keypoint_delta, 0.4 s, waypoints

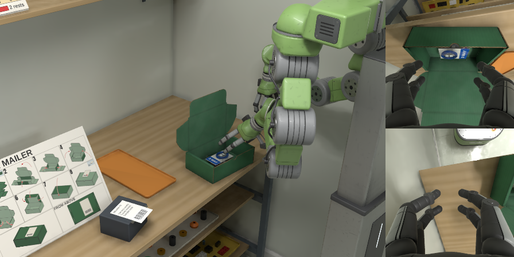R 333 952 1942, 0 100 0, -72 0 -69, 34, tips 19 -25 147, 18 25 147, -18 24 146, -18 -24 146. L 186 959 1693, -42 77 48, -75 0 -66, 105, tips 18 61 147, 18 -61 147, -18 -61 147, -18 61 147. Base. Camera 1091, 1 47 88, 100 -3 0

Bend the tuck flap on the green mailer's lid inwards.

R497498501494501504494499492i500500500m500501501r500500500 L478480503523519493505501495t500495500i500505500m500504500r500495500 B499500500
